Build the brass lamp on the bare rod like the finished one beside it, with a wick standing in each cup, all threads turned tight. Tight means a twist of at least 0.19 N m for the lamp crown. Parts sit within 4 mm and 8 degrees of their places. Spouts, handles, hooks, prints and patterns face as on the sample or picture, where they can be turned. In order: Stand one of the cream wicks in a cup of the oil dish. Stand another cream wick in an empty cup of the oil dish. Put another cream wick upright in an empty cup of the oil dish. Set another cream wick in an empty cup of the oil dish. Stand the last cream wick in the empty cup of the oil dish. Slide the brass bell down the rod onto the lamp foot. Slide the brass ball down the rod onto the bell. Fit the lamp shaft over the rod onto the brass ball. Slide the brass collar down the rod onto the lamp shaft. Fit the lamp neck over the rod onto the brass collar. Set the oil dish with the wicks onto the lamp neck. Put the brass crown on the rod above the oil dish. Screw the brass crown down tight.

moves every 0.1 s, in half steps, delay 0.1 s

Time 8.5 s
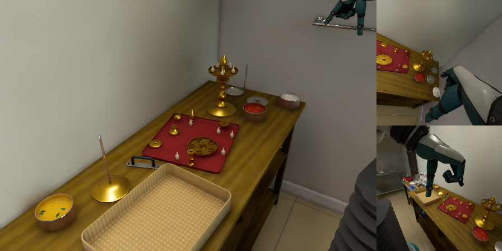C533 R630560497492599509436488576072t515488623i515606624m506544574r490540566l479539560e710494424

B501500502
B503500509
B506501520
B509501531
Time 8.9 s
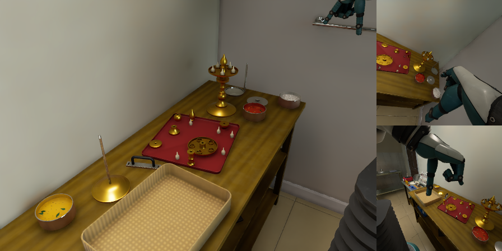C533 R626560497492599509434488574072t515488623i515606624m506544574r490540566l479539560e708494427

B512502542
B515503552
B517503560
B520503568
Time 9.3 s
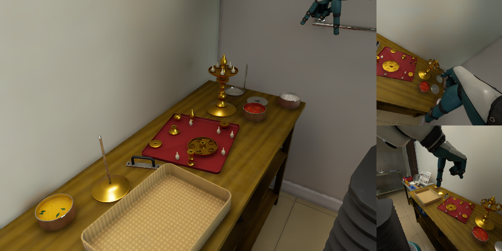C533 R603560497491599508424488564072t515488623i515606624m506544574r490540566l479539560e693493438

B522504575
B523505579
B523505582
B524505584
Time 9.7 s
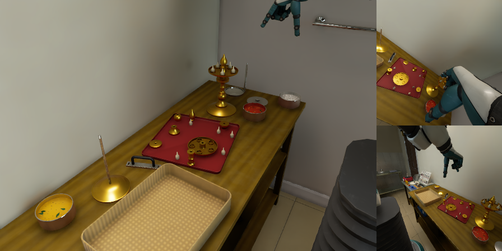C533 R571560491489599506413488548072t515488623i515606624m506544574r490540566l479539560e675493449

B524504583
B524504582
B522504577
B521504572
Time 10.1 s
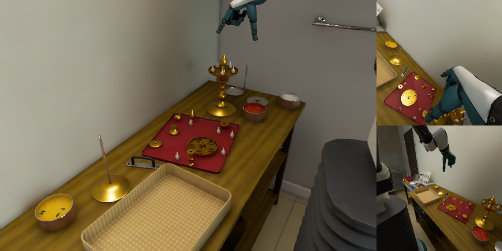C533 R530560474489599503404488524072t515488623i515606624m506544574r490540566l479539560e638493461

B519504566
B517503559
B514502549
B512502540
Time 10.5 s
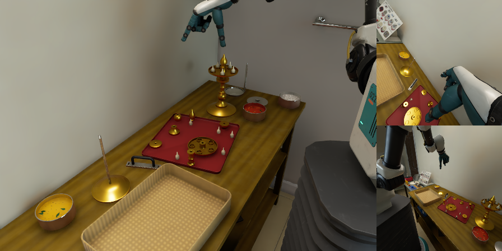C533 R507560456488599501401488507072t515488623i515606624m506544574r490540566l479539560e615493463

B509501529
B505501517
R503494496
hold
